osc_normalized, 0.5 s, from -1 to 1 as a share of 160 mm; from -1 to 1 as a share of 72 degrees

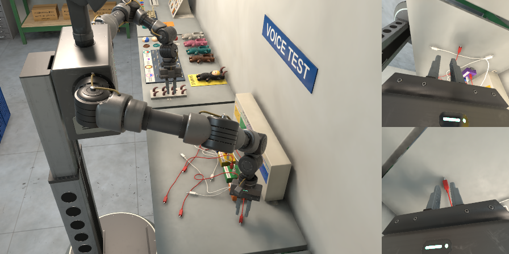R 542 -353 47, -15 -27 -95, -88 48 0, 24. L 390 390 152, -2 -34 -94, 100 4 -3, 24. Base. Camera 181 -1137 1086, 16 78 -60, 98 -20 0

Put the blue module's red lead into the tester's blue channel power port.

[-0.002, -0.010, -0.181, 0.000, 0.001, 0.040, 1.00, 0.000, 0.000, 0.000, 0.000, 0.000, 0.000, 0.57, 0.000, 0.000, 0.000]
